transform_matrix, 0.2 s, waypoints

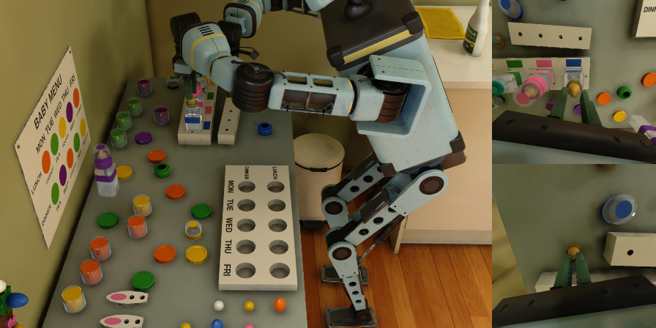R 478 -186 34, 0 -1 -100, -18 98 -1, 9. L 580 40 159, 0 1 -100, 24 97 1, 26. Base. Camera 383 1473 1050, 2 -78 -63, -100 -2 0
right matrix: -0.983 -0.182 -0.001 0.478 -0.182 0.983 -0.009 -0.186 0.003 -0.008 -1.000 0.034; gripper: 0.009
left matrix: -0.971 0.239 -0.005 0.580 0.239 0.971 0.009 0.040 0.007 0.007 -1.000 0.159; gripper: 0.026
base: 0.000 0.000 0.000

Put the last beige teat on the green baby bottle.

right matrix: -0.983 -0.181 -0.001 0.478 -0.181 0.983 -0.009 -0.186 0.003 -0.009 -1.000 0.035; gripper: 0.000
left matrix: -0.971 0.239 -0.004 0.580 0.239 0.971 0.009 0.040 0.006 0.007 -1.000 0.167
